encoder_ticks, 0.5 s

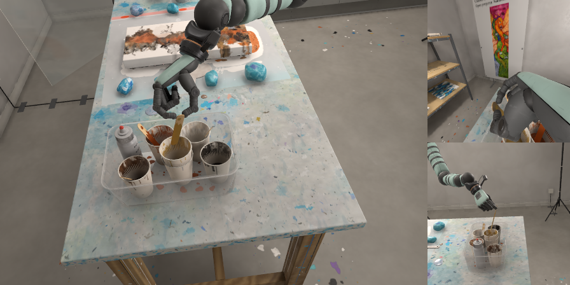R joints 4 43 63 -12 -53 56, 782 30 1150, 37 51 -78, 84 -55 4, 5, tips 16 30 109, 22 57 109, 5 44 64, -12 43 56, -28 40 51. Torso joints 441. Base. Camera 1082 447 1637, -46 -48 -75, -67 74 -6
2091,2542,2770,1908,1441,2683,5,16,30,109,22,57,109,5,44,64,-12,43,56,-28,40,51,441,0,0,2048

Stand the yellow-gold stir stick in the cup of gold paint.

2096,2520,2657,1930,1572,2646,0,17,36,107,22,52,107,5,44,64,-12,43,57,-27,40,52,441,0,0,2048
